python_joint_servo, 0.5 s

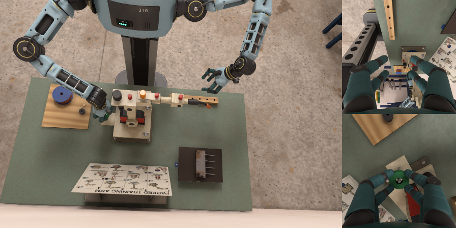R joints 68 40 -102 102 -114 69 98, 407 -138 141, 0 0 -100, -87 49 0, 20, tips 19 -17 131, 19 19 131, -19 19 130, -19 -18 130. L joints 45 117 -70 127 -52 60 -5, 276 353 320, 0 -50 -86, 100 0 0, 44, tips 18 31 131, 19 -30 131, -19 -31 131, -19 30 131. Torso joints 813. Base. Camera 797 96 1325, -33 9 -94, -5 99 11
right.servo_j([1.182, 0.698, -1.778, 1.786, -1.984, 1.201, 1.705])
right.gripper.move(0.020)
right.move_thumb(0.019, -0.017, 0.131)
right.move_index(0.019, 0.019, 0.131)
right.move_middle(-0.019, 0.019, 0.130)
right.move_ring(-0.019, -0.018, 0.130)
left.servo_j([0.791, 2.050, -1.219, 2.213, -0.906, 1.049, -0.091])
left.gripper.move(0.044)
left.move_thumb(0.018, 0.031, 0.131)
left.move_index(0.019, -0.030, 0.131)
left.move_middle(-0.019, -0.031, 0.131)
left.move_ring(-0.019, 0.030, 0.131)
torso.move(0.813)
base.move(0.000, 0.000, 0.000)

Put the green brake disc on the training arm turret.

right.servo_j([1.102, 0.643, -1.803, 1.665, -2.037, 1.116, 1.683])
right.gripper.move(0.005)
right.move_thumb(0.018, -0.004, 0.126)
right.move_index(0.021, -0.003, 0.122)
right.move_middle(-0.017, -0.002, 0.121)
right.move_ring(-0.017, 0.004, 0.120)
left.gripper.move(0.045)
left.move_thumb(0.018, 0.030, 0.131)
